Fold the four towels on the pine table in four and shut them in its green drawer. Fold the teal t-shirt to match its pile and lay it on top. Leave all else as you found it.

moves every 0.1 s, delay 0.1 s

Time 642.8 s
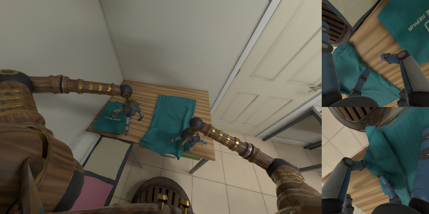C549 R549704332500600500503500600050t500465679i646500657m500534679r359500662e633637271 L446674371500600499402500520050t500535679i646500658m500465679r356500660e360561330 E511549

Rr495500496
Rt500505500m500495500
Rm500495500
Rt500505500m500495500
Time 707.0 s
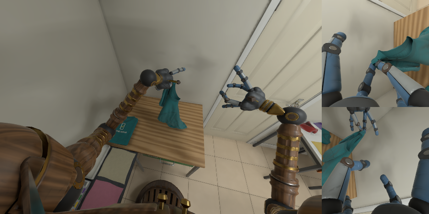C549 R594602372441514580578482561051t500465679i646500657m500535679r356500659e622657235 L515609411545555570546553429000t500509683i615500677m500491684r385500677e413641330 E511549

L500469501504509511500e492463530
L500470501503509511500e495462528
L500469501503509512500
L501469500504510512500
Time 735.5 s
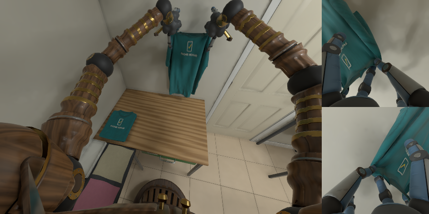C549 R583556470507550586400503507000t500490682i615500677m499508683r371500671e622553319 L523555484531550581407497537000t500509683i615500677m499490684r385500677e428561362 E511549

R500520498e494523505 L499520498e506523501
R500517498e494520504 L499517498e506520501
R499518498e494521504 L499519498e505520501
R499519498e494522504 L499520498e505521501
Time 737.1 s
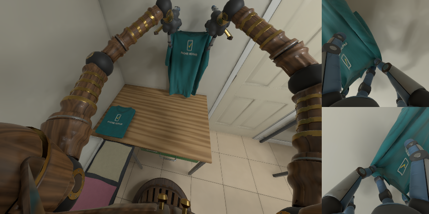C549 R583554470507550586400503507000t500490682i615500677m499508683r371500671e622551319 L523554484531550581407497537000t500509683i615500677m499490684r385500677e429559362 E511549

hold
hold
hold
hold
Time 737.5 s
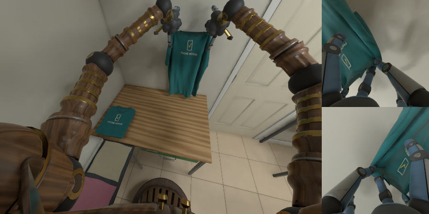C549 R583554470507550587400503507000t500490682i615500677m499508683r371500671e622551319 L523554484531550581407497537000t500509683i615500677m499490684r385500677e429559362 E511549

hold
hold
hold
hold
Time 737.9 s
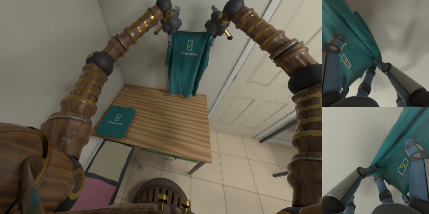C549 R583554470507550587400503507000t500490682i615500677m499508683r371500671e622551319 L523554484531550581407497537000t500509683i615500677m499490684r385500677e429559362 E511549

R498504494 L498504494
R497511489499500499500 L497511489
R497518483498501499500 L496518484499501501500
R496521480498501500500 L496522480498501501500
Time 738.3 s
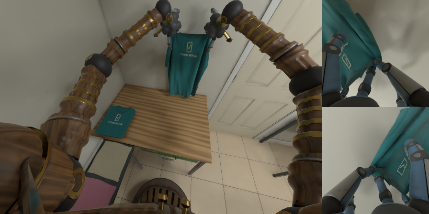C549 R582559466508551586400503507000t500490682i615500677m499508683r371500671e625554317 L522559480531551580407497537000t500509683i615500677m499490684r385500677e425562362 E511549

R495523478498500500500 L496523478498500501500
R496524477498500500500 L496524476498500501500
R495523476497500500500 L495522476498501501500
R495522475497500500500e509511493 L495522476497501501500
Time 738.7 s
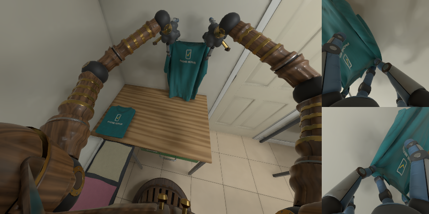C549 R580570457508553584400503507000t500490682i615500677m499508683r371500671e631560313 L520569471531553579408497538000t500509683i615500677m499490684r385500677e418570361 E511549

R494520475497500500500 L494521475497500501500
R494521475497500500500 L494522474497500501500e490512497
R493521475497499500500 L494521475497500501500e489512496
R495521474496500500500 L494521475497500501500e490512496
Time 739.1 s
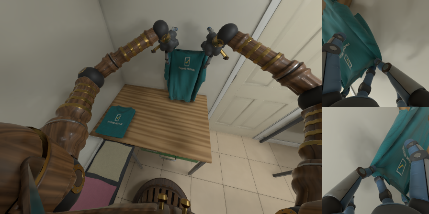C549 R578579446508556582400503507000t500490682i615500677m499508683r371500671e636565309 L518579460530556577407497538000t500509683i615500677m499490684r385500677e411576359 E511549

R495521475496500500500 L494521475497500501500
R494521475497500500500 L494521475497500502500
R494521475497500500500 L494522475496500502500
R495521475496500500500e505509494 L494521475496500501500
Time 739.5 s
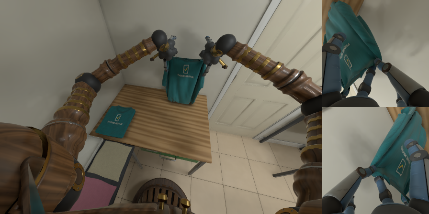C549 R575589436508560580400504507000t500490682i615500677m499508683r371500671e640570305 L516589450529560575407497538000t500509683i615500677m499490684r385500677e406582357 E511549

R495521475496500501500e505507494 L494522475497500501500
R494521475496500500500 L494522475497500502500
R494521475496500500500 L494522475496500502500
R494521476496500500500 L493520476496500501500
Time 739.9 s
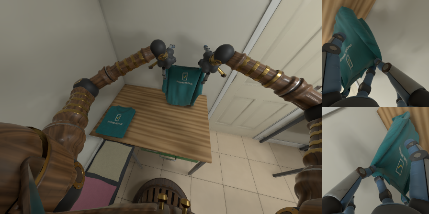C549 R573599425507564577400503507000t500490681i615500677m499508683r371500671e643573301 L513599439528564572407497538000t500509683i615500677m499490684r385500677e401588354 E511549

R494522475496500500500 L494521475496500501500
R494521475496500500500 L494522475497500502500
R495521476496500500500 L494521476497501502500e493510494
R495522476497500500500 L494522476496500501500e493510494
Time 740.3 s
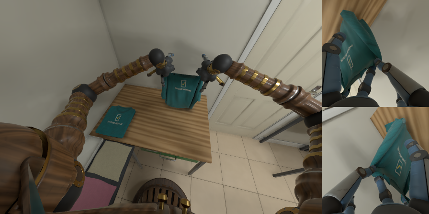C549 R571609415507568573400503507000t500490681i615500677m499508683r371500671e645579298 L511609429527567569408497539000t500509683i615500677m499490684r385500677e397595351 E511549

R495521476497500500500 L494522476496500501500
R494521476496500500500e503507495 L494522476497500502500
R494522476496500500500 L494522476497500502500
R495522476496500500500 L494521476496500501500
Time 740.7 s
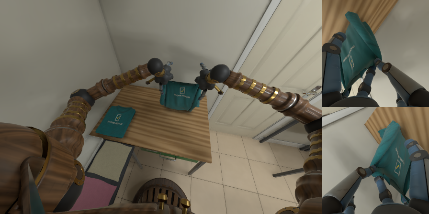C549 R568619405507571570400503506000t500490681i615500677m499508683r371500671e647583295 L508619419525571566408497538000t500509683i615500677m499490684r385500677e394600347 E511549

R495522475496500500500 L495522476496500501500
R494521476496500500500 L494522476497500502500
R494522476496500500500 L494522476497500502500
R495522476496500500500 L494521476496500501500
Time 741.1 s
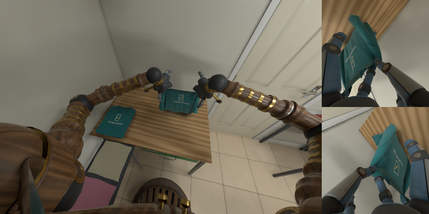C549 R566629394506575566400503506000t500490681i615500677m499508683r371500671e648589291 L506629408524574562408498539000t500509683i615500677m499490684r385500677e391607344 E511549

R495522476496500500500 L494522476496500502500e495509493
R494522476497500500500 L494522476497500502500
R494522476497500500500 L495522476497500501500
R495522476496500500500e501510494 L494522476496500501500
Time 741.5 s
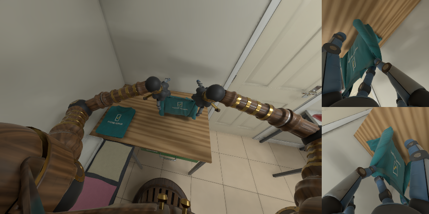C549 R563639384506578563400503506000t500490681i615500677m499508683r371500671e649595288 L504639398523577559408498539000t500509683i615500677m499490684r385500677e388612339 E511549

R495522476496500500500e501509494 L494522477497500502500
R495522476496500500500e500511494 L494522477497500502500
R495522477497500500500e499512494 L494523476496500501500
R494522477497500500500 L495523476496500501500
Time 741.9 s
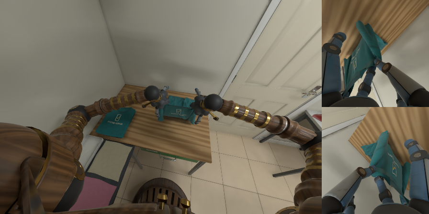C549 R561649374505581559400502506000t500490681i615500677m499508683r371500671e649600284 L501650388522581555408498539000t500509683i615500677m499490684r385500677e386618334 E511549

R495522476496500500500 L495522477497500502500
R495523476496500500500 L494522477497500502500
R495523477497500500500 L494523476497500501500
R495523477496500500500 L494523476497500501500
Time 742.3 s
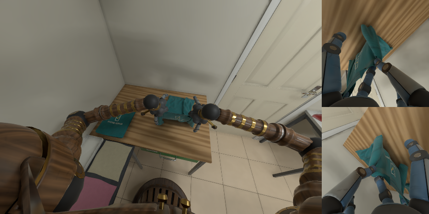C549 R559660364505583555400502506000t500490681i615500677m499508683r371500671e649606280 L499660378520583552408498539000t500509683i615500677m499490684r385500677e384624329 E511549

R494522476496500500500 L494522477497500502500
R494522476497500500500 L494522478496500502500
R495523477496500500500 L495523477496500501500
R496523477496500500500 L494523477497500501500
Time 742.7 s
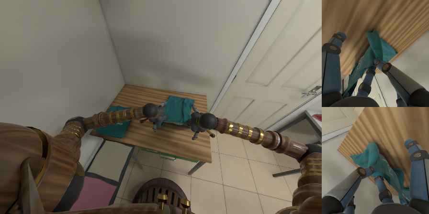C549 R557670354505586551400502506000t500491681i615500677m499508683r371500671e648612277 L497671368519586547408499539000t500509683i615500677m499490684r385500677e382629323 E511549

R495523477496500500500 L494523477497500502500
R495523477496500500500 L495523477496500502500
R495523477496500500500 L495523477496500502500
R495523477497500500500 L494523477497500501500
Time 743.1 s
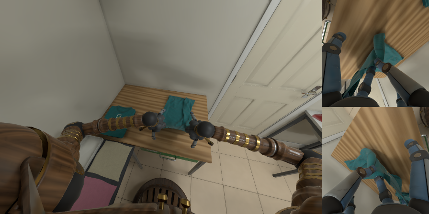C549 R555681345505589546400502506000t500491681i615500677m499508683r371500671e648617273 L494681359517589543408498539000t500509683i615500677m499490684r385500677e380633318 E511549

R495523477497500500500 L494523477497500501500
R495522477496500500500 L495523477496500502500
R495523477496500500500 L494523477496500502500
R495523477496500500500 L494523478497500501500
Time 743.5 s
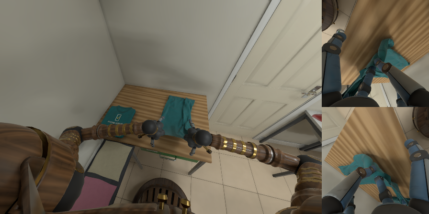C549 R552692335504591542400502506000t500491681i615500677m499508683r371500671e646622269 L492692349515591539408499539000t500509683i615500677m499490684r385500677e378636313 E511549

R495523477496500501500 L494522478496500501500
R495523477496500501500 L494522477496500502500
R495523477495500500500 L495523477496500502500
R495523477495500500500 L495523477495500502500
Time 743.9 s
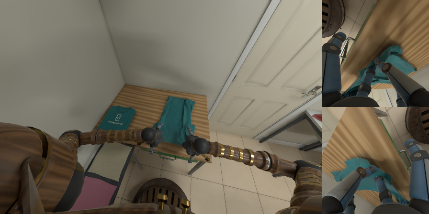C549 R550702325503593536400501506000t500491681i615500677m499508683r371500671e645626266 L490702339513593534408499539000t500509683i615500677m499490684r385500677e377638309 E511549

R495523477495500500500 L494523478495500502500
R495523477495500500500 L494523478495500502500
R495523478494500500500 L495524478495500502500
R496523479494500500500 L495523479495501502500
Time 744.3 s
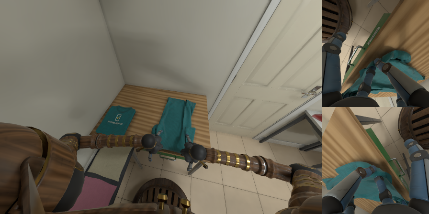C549 R548713315503596529400502506000t500490681i615500677m499508683r371500671e643630264 L488713329510596527408499539000t500509683i615500677m499490684r385500677e376640306 E511549

R497519483496500500500 L496519483496501502500
R498513488497500500500 L497513488497500501500
R499506494 L498507494
R499502497
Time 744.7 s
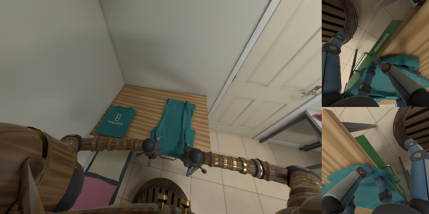C549 R547719310503597524400502506000t500490682i615500677m499508683r371500671e642632263 L486720324509597523408499539000t500509683i615500677m499490684r385500677e377641305 E511549

hold
hold
hold
R501498499t500521487i501500500m501470482 L499499499r499500500
Rt500512491i508500496m501481489r496500497 Lt500486491i508500496m501521487r492500497
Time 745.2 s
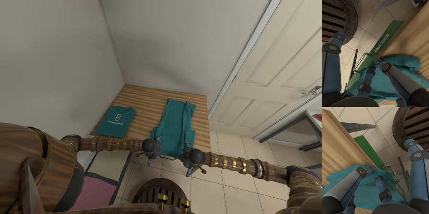C549 R547719310503597524400502506000t500490682i615500677m499507682r371500671e642632263 L486720324509597523408499539000t500509683i615500677m499490684r384500677e376641305 E511549

R501498499t500495496i517500491m501505498r490500493 L498498499t500504497i517500491m501499495r483500491
R502498499t500485498i522500487m501518499 Lt500512495i526500484m501491494r480500488
Rt500483500i520500487m502523496r484500487 L498498500t500520497i518500489m501482497r484500489
R501499499t500484500i515500488m502523496 Lt500519499i514500490m501477498r485500489
